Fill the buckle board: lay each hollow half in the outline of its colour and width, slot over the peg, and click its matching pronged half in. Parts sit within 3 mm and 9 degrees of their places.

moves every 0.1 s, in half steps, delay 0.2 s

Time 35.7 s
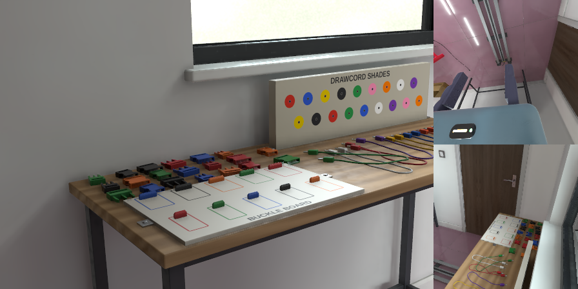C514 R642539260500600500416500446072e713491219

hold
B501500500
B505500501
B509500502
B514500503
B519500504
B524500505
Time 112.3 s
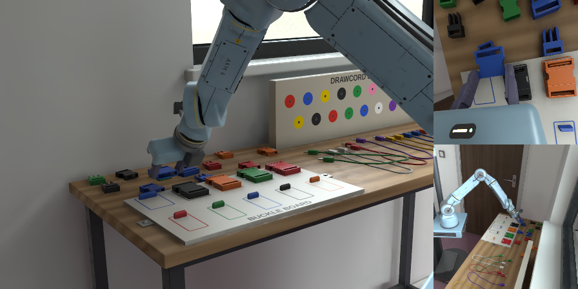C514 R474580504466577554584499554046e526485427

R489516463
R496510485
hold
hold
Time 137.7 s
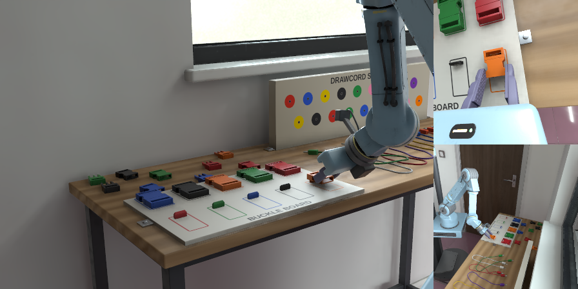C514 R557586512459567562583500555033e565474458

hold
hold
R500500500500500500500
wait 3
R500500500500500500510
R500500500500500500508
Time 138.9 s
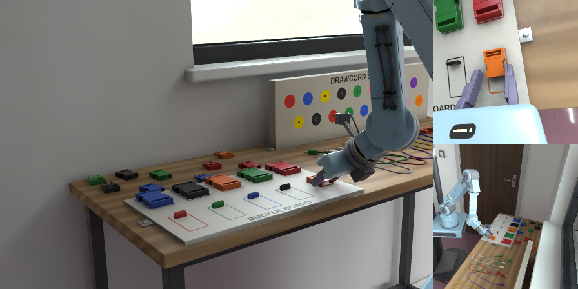C514 R557587512459567562584500555041e565475458

R495474512
R477468536498500499500
R458470558495500497500
R447478569494500495500
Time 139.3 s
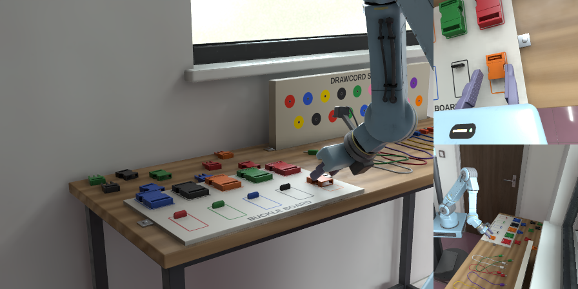C514 R555582515460568561584500555041e567472454

R443486575492500494500
R443492577492500494500
R444492579492500494500
R444496572492500494500
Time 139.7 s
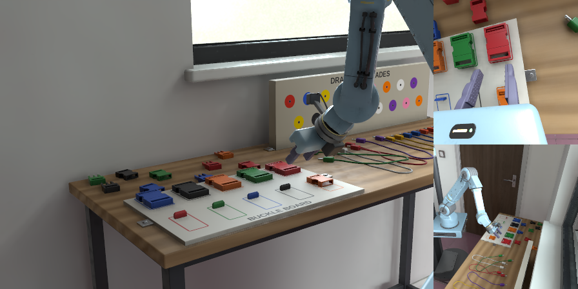C514 R543579532463573558584499555041e566473456

R450496566492500494500
R463498550
R474498539498500499500
R475500530497500497500
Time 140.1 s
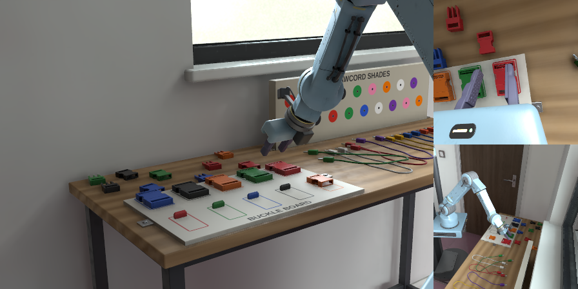C514 R533578546466577554584499555041e572479467

R480496533e564530550
R476496532496500499500e541534542
R459500545493498498500e528554554
R449504567493500496500e522580571
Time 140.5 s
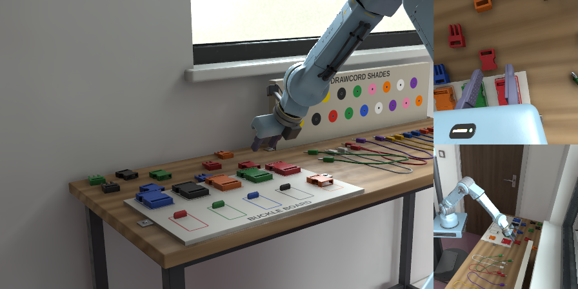C514 R527578553468579552584499554041e584485477

R443508577492500494500
R443508575492500494500
R445512570493500496500
R450516564493502496500
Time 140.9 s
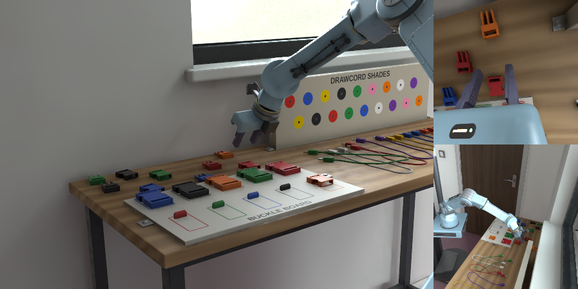C514 R516579568471584547584499555041e585504492

R464518548494500495500
R477516528497500497500
R489508513499500498500
hold
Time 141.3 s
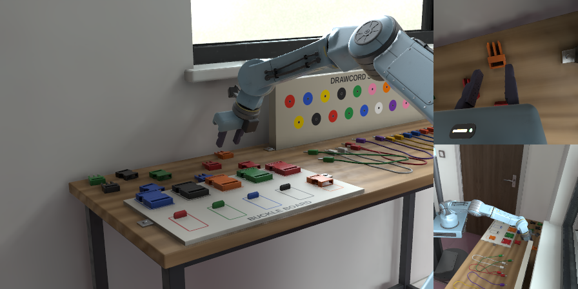C514 R508583579474587542584499554041e575520498

hold
R500500500
hold
R499510502
R499520502
